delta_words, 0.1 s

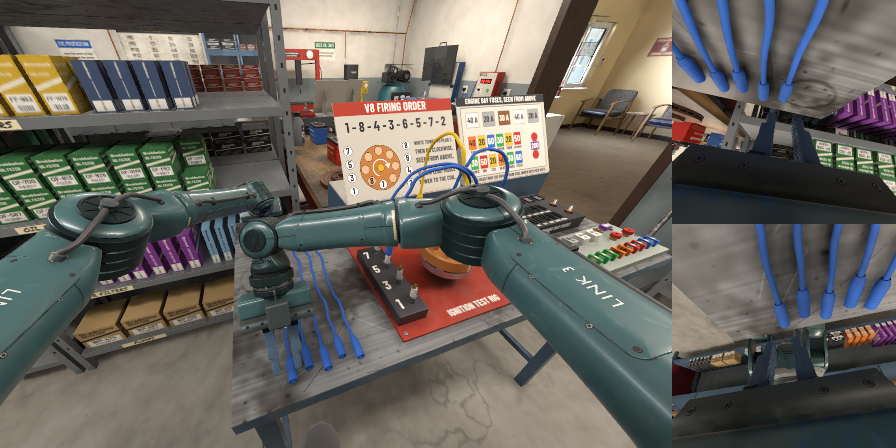R -81 403 197, 15 86 -49, 95 2 32, 23. L -233 402 638, -23 71 67, -94 0 -33, 23. Base. Camera 1341, 0 55 83, 100 0 0

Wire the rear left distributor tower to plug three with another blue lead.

R down 6 away 3 L down 6 B500500500
